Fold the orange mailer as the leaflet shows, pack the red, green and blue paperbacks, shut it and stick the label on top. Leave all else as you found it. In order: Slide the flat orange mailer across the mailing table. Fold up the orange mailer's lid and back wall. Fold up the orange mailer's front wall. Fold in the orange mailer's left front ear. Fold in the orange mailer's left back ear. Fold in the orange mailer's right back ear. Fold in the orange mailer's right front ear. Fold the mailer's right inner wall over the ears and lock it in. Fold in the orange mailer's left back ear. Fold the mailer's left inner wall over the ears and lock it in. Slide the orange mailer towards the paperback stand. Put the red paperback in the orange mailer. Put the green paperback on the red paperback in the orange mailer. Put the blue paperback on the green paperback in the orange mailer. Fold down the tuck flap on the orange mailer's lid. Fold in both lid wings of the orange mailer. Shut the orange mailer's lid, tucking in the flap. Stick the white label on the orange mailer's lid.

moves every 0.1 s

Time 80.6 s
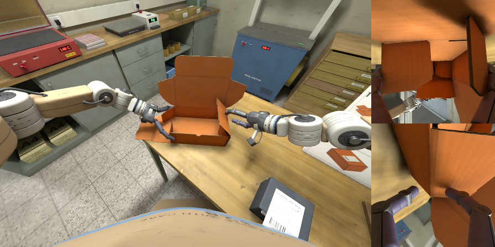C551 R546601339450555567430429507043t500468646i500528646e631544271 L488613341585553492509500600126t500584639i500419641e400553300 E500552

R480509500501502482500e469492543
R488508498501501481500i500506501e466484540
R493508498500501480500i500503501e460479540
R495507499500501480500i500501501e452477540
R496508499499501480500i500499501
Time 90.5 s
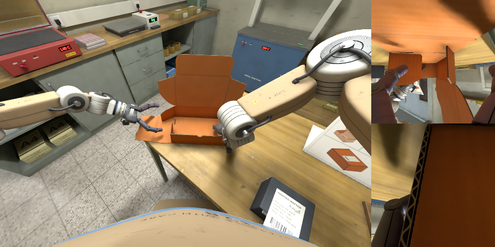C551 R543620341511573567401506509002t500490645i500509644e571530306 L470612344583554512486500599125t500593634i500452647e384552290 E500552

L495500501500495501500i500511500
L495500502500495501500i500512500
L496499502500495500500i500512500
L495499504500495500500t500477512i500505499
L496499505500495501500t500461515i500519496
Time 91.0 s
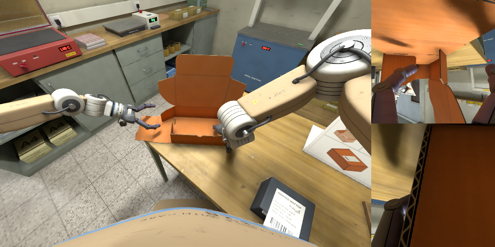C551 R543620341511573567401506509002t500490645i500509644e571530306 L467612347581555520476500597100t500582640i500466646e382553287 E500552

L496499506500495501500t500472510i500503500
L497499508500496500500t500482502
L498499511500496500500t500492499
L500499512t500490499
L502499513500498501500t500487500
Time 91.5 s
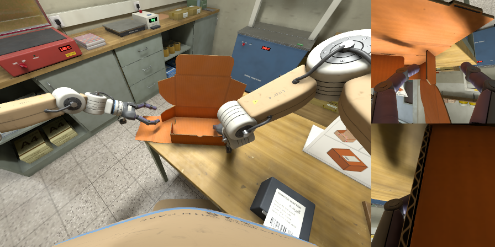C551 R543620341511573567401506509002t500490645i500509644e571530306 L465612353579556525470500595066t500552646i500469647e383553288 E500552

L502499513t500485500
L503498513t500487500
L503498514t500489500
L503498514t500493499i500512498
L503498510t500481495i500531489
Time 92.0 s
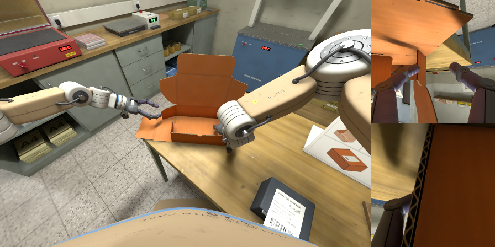C551 R544620341512573567401507510002t500490645i500508644e570530306 L466612360579556525469500595044t500534646i500474646e388553292 E500552

L503498505t500470489i500544479
Lt500500501i500488503
Li500474508
Li500469511
hold
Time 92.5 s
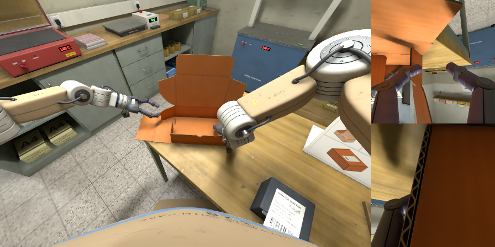C551 R543620341511573567401506509002t500490645i500509644e570530306 L466612361579556525469500595042t500530646i500472646e389553293 E500552

Lt500502500
hold
hold
L503499500500501500500
L513502508500506500500
L524504512500511500500
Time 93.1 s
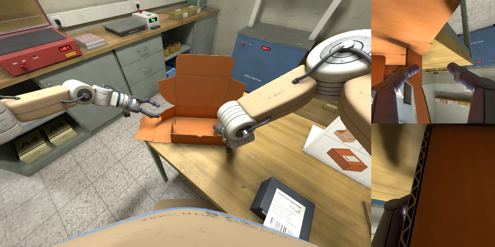C551 R544620341511573567401506509002t500490645i500509644e571530306 L468613363580556522473500596045t500531646i500470646e393553296 E500552

L528504499500513500500
L526504481501511500500
L528502478501508500500
L533501484500505500500
L539500493500504500500
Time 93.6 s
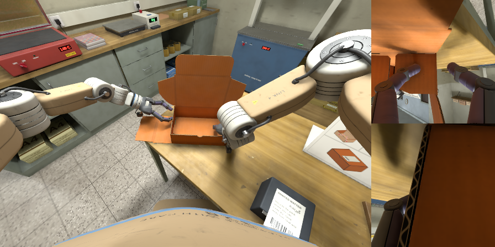C551 R544620341511573567401506509002t500490645i500509644e571530306 L484615357583555508491500600044t500531646i500471646e405554301 E500552

L538499499t500496500i500504500
L524499501
L508499501500498500500t500495500i500499500
L501498501t500496500
L500498500500498500500t500496500i500497500
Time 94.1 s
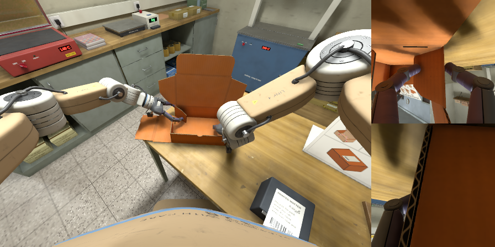C551 R543620341511573567401506509002t500490645i500509644e570530306 L494615357583555507491500600039t500526646i500471646e412555303 E500552

L501498500500497500500t500496500
L501498500t500496500
L501498500500498500500t500496500
L501498500501498500500t500496500
L501498500501498499500t500496500
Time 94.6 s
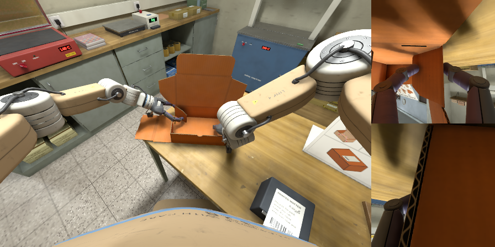C551 R543620341511573567401506509002t500490645i500509644e570530306 L494615358583555510487500599035t500520646i500469646e410555302 E500552

L502498500500498499500t500496500
L502499500500498500500t500496500i500500501
L501499500500498500500t500496500i500500501
L501499500500498500500t500496500i500501500
L501499500500498500500t500496500i500500499
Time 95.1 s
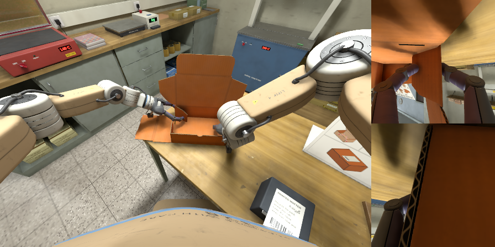C551 R543620341511573567401506509002t500490645i500509644e570530306 L494615359583555514484500599029t500514646i500468647e409556302 E500552

Lt500496500
L501498499t500496500
Lt500496498i500509498
Lt500487493i500525493
Lt500479488i500538486
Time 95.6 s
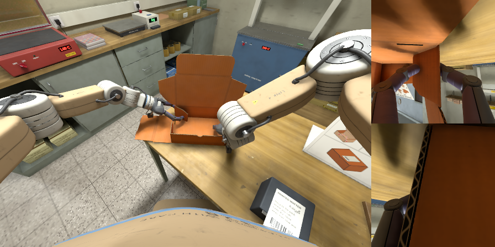C551 R543620341511573567401506509002t500490645i500509644e570530306 L494615359583554514483500599018t500509645i500474645e409556301 E500552

Lt500478487i500533486
Lt500479488i500524490
hold
hold
Li500526489
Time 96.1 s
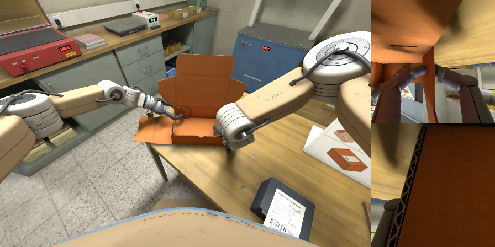C551 R543620341511572569401506509002t500490645i500509644e569531306 L494615359583554514483500599003t500502643i500483643e409556302 E500552

L502499499500499500500t500480488
hold
hold
hold
L500499498500501500500t500485491i500520492
L499499498500502501500t500495497i500507498
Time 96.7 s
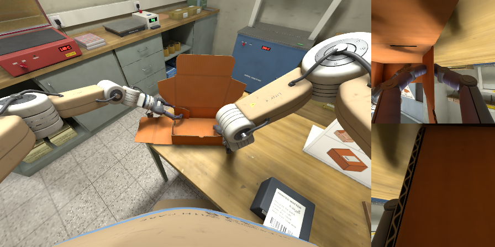C551 R544620341511571569401506509002t500490645i500509644e569531306 L494615359583554513484500599002t500502643i500483644e409556302 E500552

L498500498500502501500t500501500i500499500
L496500498500502501500t500503500i500497500
L495499497500502501500t500505500i500495500
R502503499t500523487i500470482 L496499497500503500500t500527501i500482501
R502499499t500508496i500489495 L497499498500503500500t500531501i500479502
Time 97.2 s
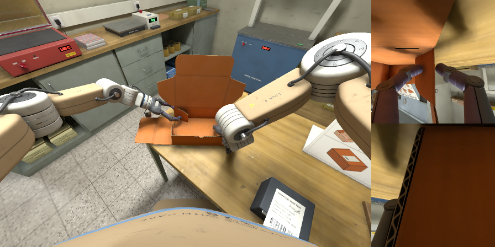C551 R543620341511571569401507509003t500490645i500509644e569531306 L491615358583555509489500599030t500519645i500472645e409555302 E500552

R502495499t500499500i500501500 L496499499500503501500t500523501i500479501
R502495499t500497500i500503500 L486498499t500507501i500484501
R501494498502499502500t500496500i500505500 L475498499t500498501i500490500
R500484497504500505500t500493500i500508501e504489499 L469498499i500502501
R500473498506501509500i500508502e503476497 L467498498500499500500i500509500
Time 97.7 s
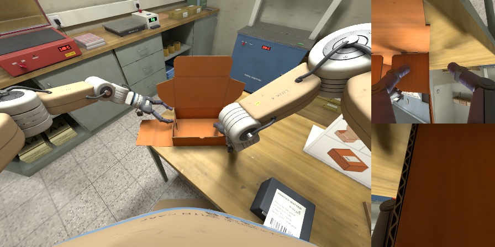C551 R544615341508569572400501510016t500482645i500515645e569528305 L480615358583556508491500600060t500532646i500455647e404553300 E500552

R501468498508501511500e506472495 L461497489500494500500i500512500
R501467498508501511500e504473494 L456495478500488501500i500512500e445498470
R501468497508501511500e502473493 L453494473500485501500
R501470497507500510500t500493501i500507501e508479494 L453493473500485501500
R504483496504493506500t500481501i500519501e534492495 L456495474499487501500
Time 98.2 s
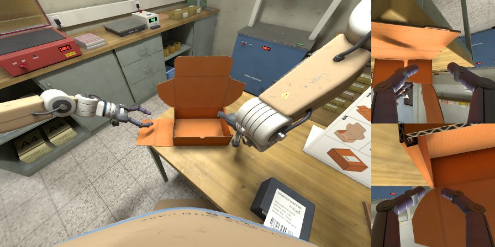C551 R544599341495559581402480508029t500477646i500522646e571514302 L455613348577557527468500595047t500532646i500468647e378552284 E500552

R507496496502487501500t500470500i500530500 L458494476499487501500
R508502496501486499500t500464500i500537500 L464494478499488501500
R506501496502487500500t500462499i500540499 L467495480500490501500
R504497497503487500500t500465494i500540492 L470496483500491500500
R504496499503485500500t500464483i500540483 L480497488500494500500
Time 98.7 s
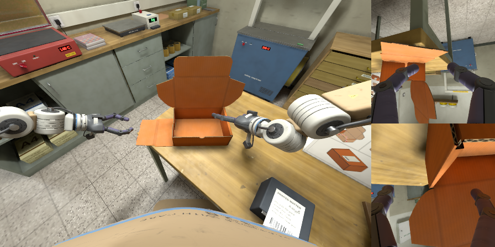C551 R546599340476557579403481485126t500422644i500576644e610524292 L435611338569559542449500586046t500531646i500469647e363548263 E500552

R504496499503483500500t500472481i500531482e555538456
R507496501504481500500t500481486e545533457 L500499499e501502502
R508498501504480500500t500494494e532523462 Le501500503
R507499499504481500500t500495495e523512470
R507499498504482500500t500499498e515506477
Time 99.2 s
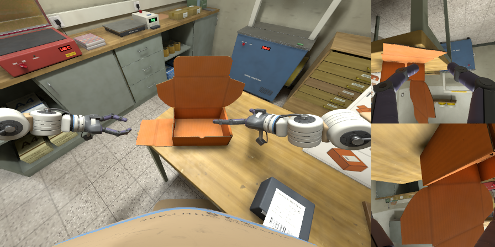C551 R549599340452553570413484453126t500400628i500601630e631537273 L435611338569559542448500586046t500531646i500469647e362547261 E500552

R506499499503481500500
R506500499502481500500t500499499
R506500499503482500500
R505500498503483499500
R505500498502483499500e500502499
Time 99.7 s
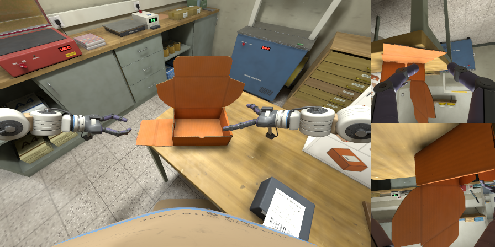C551 R551599339432550553434488426126t500399626i500601630e634537266 L435611338569559542449500586046t500531646i500469647e362547262 E500552

R505500499502482500500
R505501499502482500500
R504502498503483499500
R503502498503483499500
R502503498502482499500
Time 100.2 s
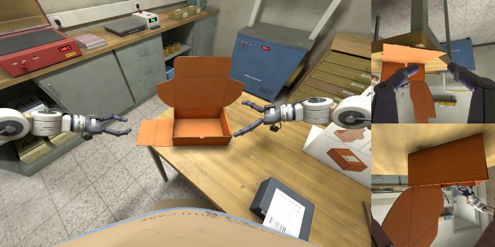C551 R553601339418549530462493408126t500399626i500601630e633538270 L435611338569559542449500586046t500531646i500469647e362547262 E500552

R501505498502482499500
R500508498503483498500
R496515498504483497500
R493521497504483496500
R494516497503489497500
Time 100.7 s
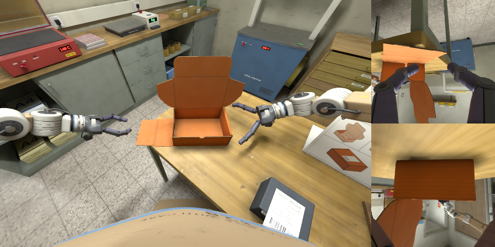C551 R551609337415552506493499400126t500399626i500601630e625539281 L435611338569559542449500586046t500531646i500469647e362547261 E500552

R497506498
hold
R500498498500500500500
hold
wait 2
R501499499 L500499499
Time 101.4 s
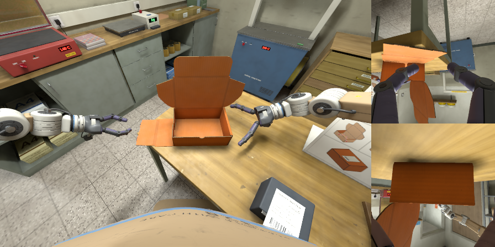C551 R551609337415553505494500400126t500399626i500601630e623539282 L435611338569559542449500586046t500531646i500469647e362547261 E500552

R502500499 L499499499
hold
hold
R487504501500497500500t500502502i500499501
R475509502500495500500t500504503i500494505
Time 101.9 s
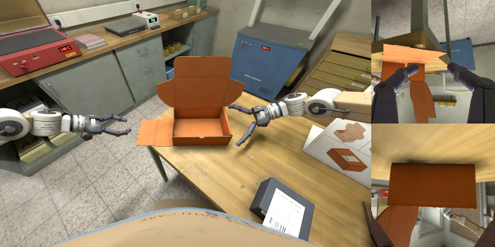C551 R547611338415553503497500400126t500400627i500601630e621540284 L434611338569559542449500586046t500531646i500469647e362547261 E500552

R474509503500495499500t500504503i500496502
R479506502501496500500t500506504i500489507
R488503500t500504504i500498501
R498499499t500506504i500493505
R502498499500500500500t500503502i500496502
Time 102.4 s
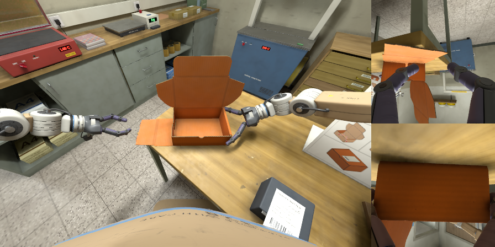C551 R540614338415553499502500400126t500407633i500592635e616543289 L434611338569559542449500586046t500531646i500469647e362547261 E500552

R502498499t500504503i500493504
R502498499t500507505i500489505
R502497499t500508506i500490505
R502497499t500507505i500490505
R502497499t500507504i500490505
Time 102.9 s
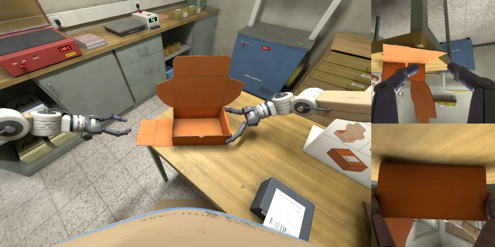C551 R541613338415553499502500400126t500412637i500586639e616543289 L434611338569559542449500586046t500531646i500469647e362547261 E500552

Rt500508505i500487506
Rt500510505i500486506
Rt500510505i500484507
Rt500511505i500483507
Rt500511506i500481508
Rt500512506i500479508
Rt500513506i500478508
Ri500477509
Rt500515507i500476509
Rt500516507i500474509
hold
Rt500517508i500471510
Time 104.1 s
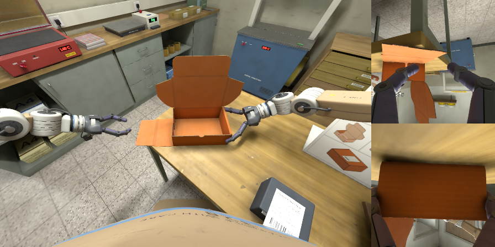C551 R542613339415553499502500400126t500414638i500584639e616543289 L434611338569559542449500586046t500531646i500469647e362547261 E500552

R500499498500502500500t500518508i500470510 L501501501
R500499498500505500500t500519508i500468510 L501506504
R501499498500507500500t500520508i500467510 L501510506500501500500
R500498498500507500500i500465510 L501511508500502500500
R500498499500506500500t500521508i500463510 L501508506
